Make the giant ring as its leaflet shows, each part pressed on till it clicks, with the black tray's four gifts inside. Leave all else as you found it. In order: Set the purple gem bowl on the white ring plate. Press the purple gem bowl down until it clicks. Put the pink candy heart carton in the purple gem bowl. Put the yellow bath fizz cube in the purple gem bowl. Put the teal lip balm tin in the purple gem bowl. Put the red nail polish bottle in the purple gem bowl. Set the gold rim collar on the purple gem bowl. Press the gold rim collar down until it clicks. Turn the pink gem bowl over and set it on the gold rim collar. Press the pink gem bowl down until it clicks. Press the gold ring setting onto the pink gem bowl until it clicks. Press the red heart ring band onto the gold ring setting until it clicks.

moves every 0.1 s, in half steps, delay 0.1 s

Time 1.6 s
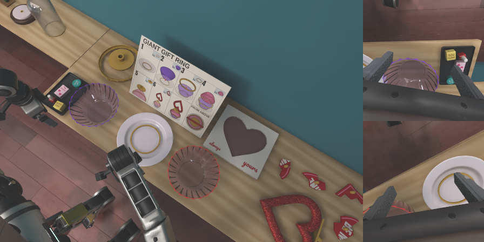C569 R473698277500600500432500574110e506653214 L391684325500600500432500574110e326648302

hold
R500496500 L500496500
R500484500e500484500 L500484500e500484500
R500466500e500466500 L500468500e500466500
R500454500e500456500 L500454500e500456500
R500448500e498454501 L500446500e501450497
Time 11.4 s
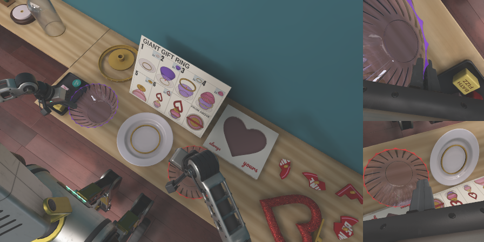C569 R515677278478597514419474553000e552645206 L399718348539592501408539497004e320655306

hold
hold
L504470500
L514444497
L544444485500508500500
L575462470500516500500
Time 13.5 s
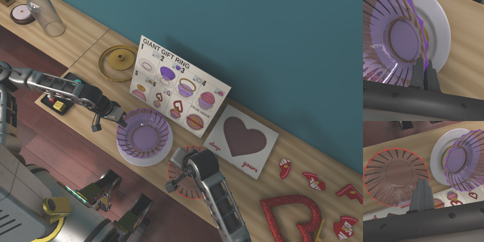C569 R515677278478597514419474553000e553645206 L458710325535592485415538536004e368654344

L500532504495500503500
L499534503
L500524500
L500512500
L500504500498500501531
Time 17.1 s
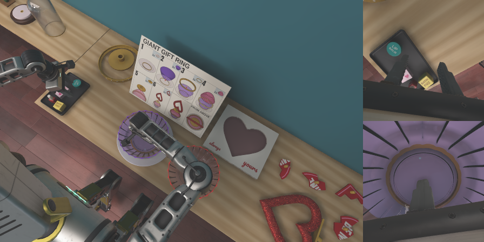C569 R479730316500600500416500555000e528659266 L395705365511599508528504404056e330654320

R502510499500500500500 L450502530490448508500
L452502529490448508500
L454502528492446507500
L454502528492448507500
L459502525493456504500
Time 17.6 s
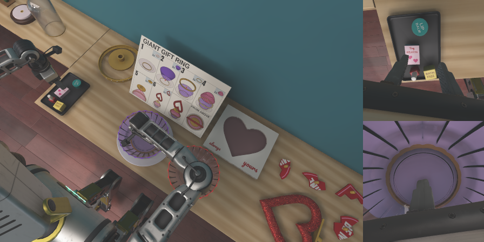C569 R479730316500600500416500555000e528659265 L382706373502600502571500430056e330654321

L471502518495466503500
L484502509497482502500
hold
L499500503
hold
L500504500501500502497
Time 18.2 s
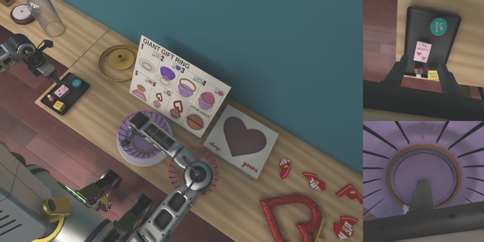C569 R479730316500600500416500555000e528659265 L378706375501600500581499442056e330654321

R502514499 L495530491501502502496
R502520499 L487562484500504500500
R502526499 L489586488499502498497
R502534499 L495592496
R503536501 L500570500
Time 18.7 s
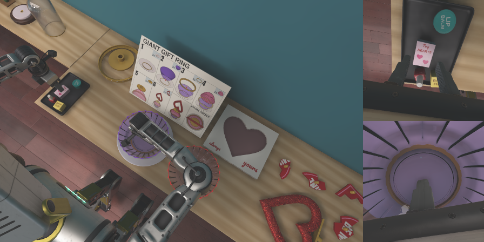C569 R479730316500600501416499555000e528659265 L376722372501600500580500441049e329655319

R503540501 L501540502
L502518503
R502542499
hold
L502500503498500501497
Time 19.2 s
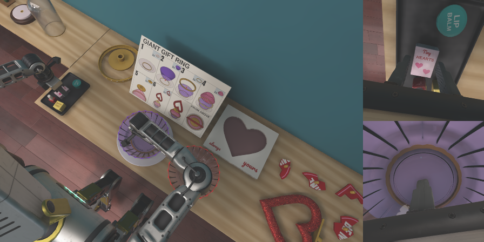C569 R479730316500600501416500555000e528659266 L375728372501600500580500441049e329656320

L502502503498500501496
L502502503
L502502503500500500497
hold
L500502504500500500497
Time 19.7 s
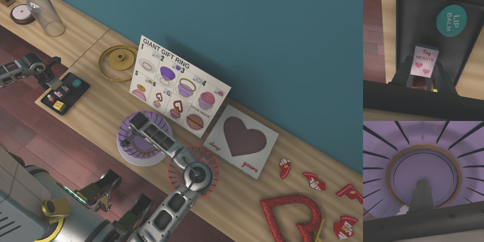C569 R479730316500600501416500555000e528659266 L376728372501600500580500441042e329656320

hold
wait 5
L503504505
hold
L503504505
hold
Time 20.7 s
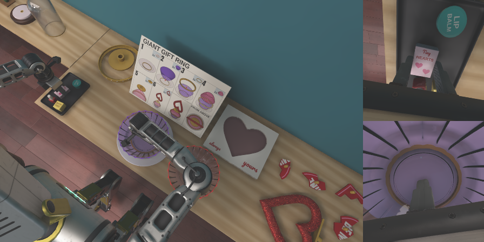C569 R479730316500600501416500555000e528659266 L376728373501600500580500441040e330656320

hold
R503510501 L502474503
R503478501 L502440503
R501436502 L504412500
R499402498 L508402493500502500500
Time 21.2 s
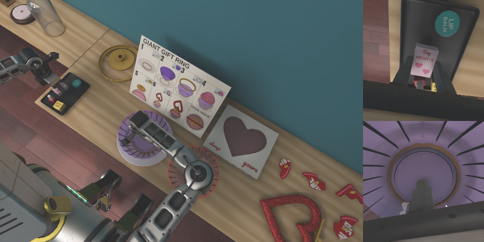C569 R479724316500600500416500555000e529656265 L376716373501600500580500441040e328655319

R501396497 L529414482500504500500
R506400494 L556436469498506501500
R516406484501500502500 L577464457498510501500
R529414470503500505500 L586488450500512500500
R543430453505500509500 L591500445500512500500
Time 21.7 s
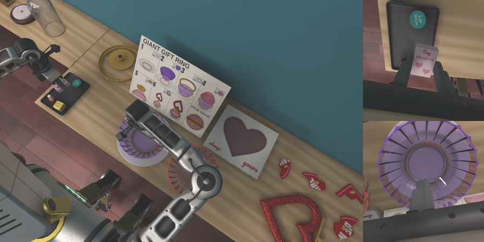C569 R482697312498600502416498555000e533643259 L392701364500600500576500435040e332654323

R555446442506500510500 L592502447500512500500
R561460436506500510500 L590502448500510500500
R563466433506500510500e554498399 L590502448500510500500e554490543
R562468431507500512500e545500392 L590502448500512500500
R563468433507500512500 L590500448499512498500
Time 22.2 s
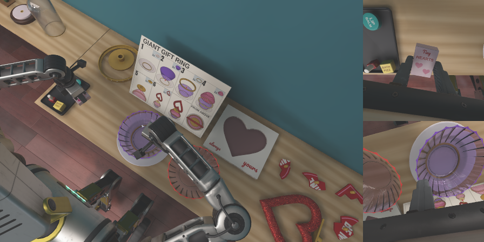C569 R499685295488599509417485554000e548641233 L417701349500600501568501427040e346653335

R563468433506500510500 L590500448497512499500
R561468434506500510500 L590500448500510500500
R553474443505500509500 L590502448500510500500
R542480456504500507500 L590502448499512498500e595490527
R521490477 L588500449499512498500
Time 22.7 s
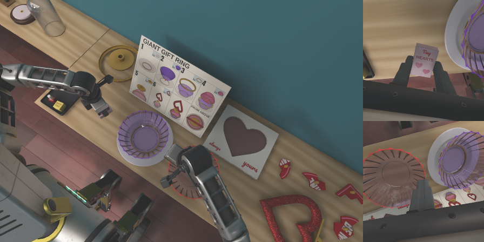C569 R514677279479597514419474553000e553645207 L442702335500600500560500420040e370652345

R508498493 L588500449500512500500
L591500449500512500500
L591500449499510498500
L590500448499510498500
L588504449502512499500
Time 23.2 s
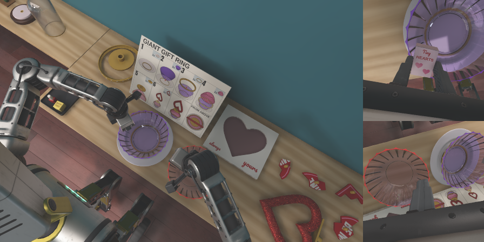C569 R515677278479597514419474553000e552645206 L466701320500600499551500414040e399651346

L583522452502512499500
L572544457499510498500
R498500501 L547572474
L519592489
L503588498
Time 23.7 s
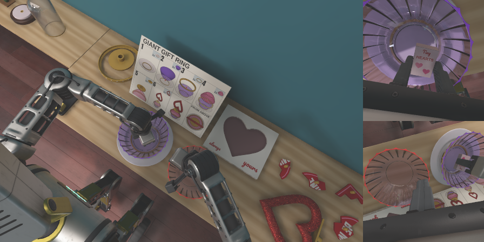C569 R515677278479597514419474553000e553645206 L482716311500600500545500411040e416658341

L500568500
L500544500
L498526501
L498510501
L500504500500500500510
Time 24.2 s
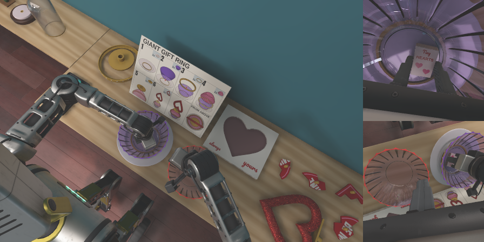C569 R514677278479597514419474553000e553645206 L482727311500600500545500411040e416664340

hold
hold
hold
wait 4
L498498497
hold
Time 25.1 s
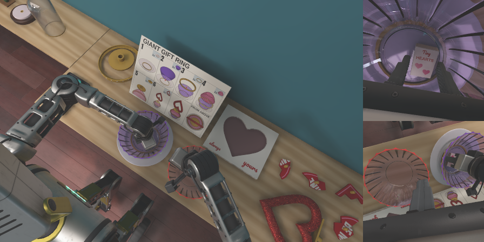C569 R514677278479597514419474553000e553645206 L482727311500600500545500411050e416664340

L499498498
hold
hold
L500468500
L498436501
L495414503e497446506
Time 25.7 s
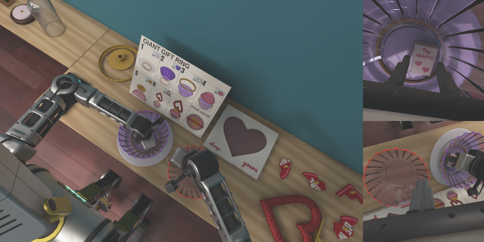C569 R515677278479597514419474553000e553645206 L482722310500600500545500411050e416660341

Re499496498 L487408505500502500511e489444509
L460420515500510500500
L430444527500518500500
L412474535501524502500
R500500500 L405494539501524502500
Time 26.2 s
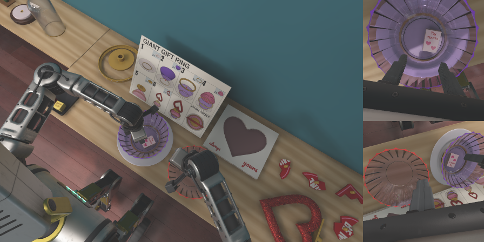C569 R514677278479597514419474553000e552644206 L471703315501600500537500407061e402650345

L403504540498524501500
L402506538498524501500
L404504537500524500500
L405504539501524502500
L403504540499524503500
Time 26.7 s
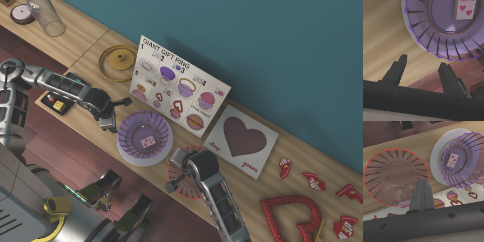C569 R515677278478597514419474553000e552644206 L444703326501600500514500401061e371653345

L402504538498524501500
L402504538500524500500
L403504540501524502500
L405504539501524502500
L405504539500526500500
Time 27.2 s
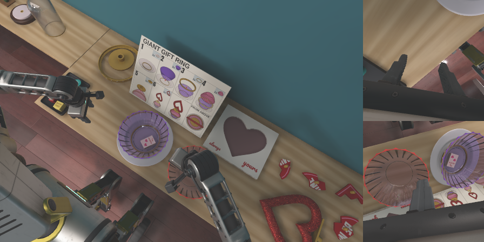C569 R514677278478597514419474553000e552644206 L417704337500600500492500400061e343654333

L403504540500526500500
L403504540501524502500
L403504540501524502500
L407502538500524500500
L419502531500520500500
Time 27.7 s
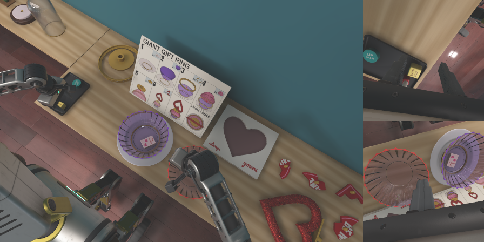C569 R515677278478597514419474553000e552644206 L391705347500600500469500405061e325654314

L438502525501516502500
L467502514501510502500
hold
hold
hold
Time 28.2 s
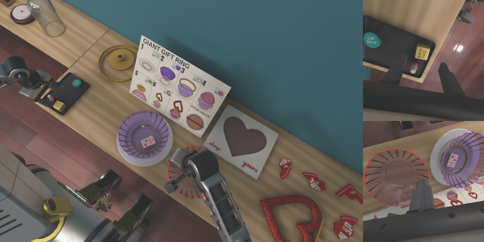C569 R515677278479597514419474553000e552644206 L380706352500600500460500408061e322654309

hold
L491530505500500500497
L483562507e494506494
L485582506
L493586504
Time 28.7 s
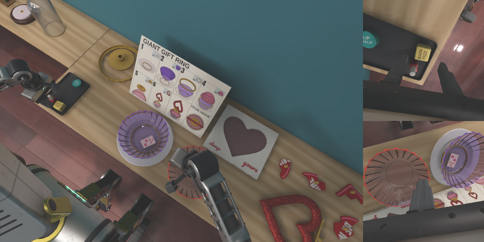C569 R514677278479597514419474553000e552645206 L378715353500600500460500408058e321654308

L497566499
L499538498
L500514500
hold
L500500500
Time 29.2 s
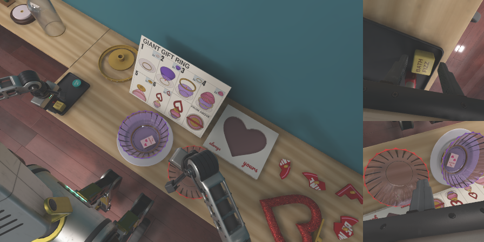C569 R515677278479597514419474553000e552645206 L377727353500600500460500408058e322654309

L500500500500500500476
hold
hold
hold
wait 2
L500466500
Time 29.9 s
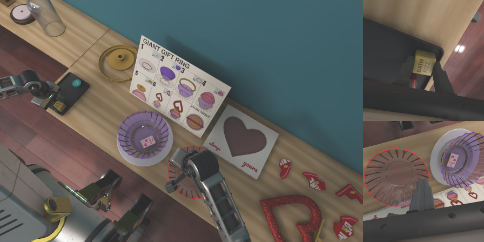C569 R514677278479597514419474553000e552645206 L377727353500600500460500408035e322654309

L500432500
L503408498
L513402495
L542414488500506500500
L571438479500514500500
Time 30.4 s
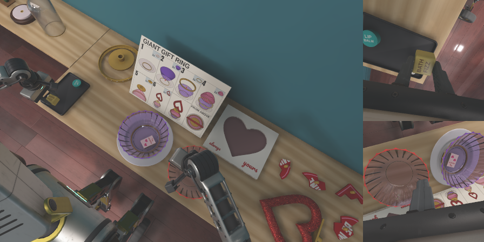C569 R514677278479597514419474553000e552645206 L381704351500600500458500409035e322654310

L591466474500520500500
L603490470498520501500e554498573
Re499494498 L606500468498520501500e564492574
L606502468500520500500
L604500469502520499500
